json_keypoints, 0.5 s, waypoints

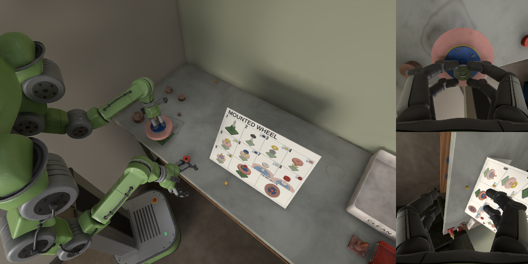R 400 -155 170, 56 -4 -83, 67 60 43, 90, tips 19 -53 146, 18 53 146, -18 53 147, -18 -53 147. L 373 227 124, 0 0 -100, 10 -99 0, 12, tips 19 15 128, 18 -13 130, -18 -13 130, -18 17 131. Base. Camera 365 -520 1017, 16 55 -82, 91 -40 -8
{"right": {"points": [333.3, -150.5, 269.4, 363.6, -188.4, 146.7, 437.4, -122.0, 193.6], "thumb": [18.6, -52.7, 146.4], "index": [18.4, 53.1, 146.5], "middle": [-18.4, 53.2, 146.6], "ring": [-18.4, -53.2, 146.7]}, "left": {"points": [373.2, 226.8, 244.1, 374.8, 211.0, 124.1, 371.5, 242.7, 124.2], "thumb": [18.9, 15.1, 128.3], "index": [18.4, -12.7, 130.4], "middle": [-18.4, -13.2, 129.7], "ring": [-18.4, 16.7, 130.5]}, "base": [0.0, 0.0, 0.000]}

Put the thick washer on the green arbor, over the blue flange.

{"right": {"thumb": [18.5, -53.2, 146.4], "index": [18.4, 53.9, 146.4], "middle": [-18.4, 53.6, 146.4], "ring": [-18.4, -52.6, 146.8]}, "left": {"points": [373.0, 227.1, 231.2, 374.0, 217.2, 111.2, 371.9, 237.1, 111.2], "thumb": [18.8, 13.9, 127.5], "index": [18.4, -5.7, 126.4], "middle": [-18.4, -4.9, 125.5], "ring": [-18.4, 3.0, 122.1]}, "base": [0.1, 0.0, 0.000]}
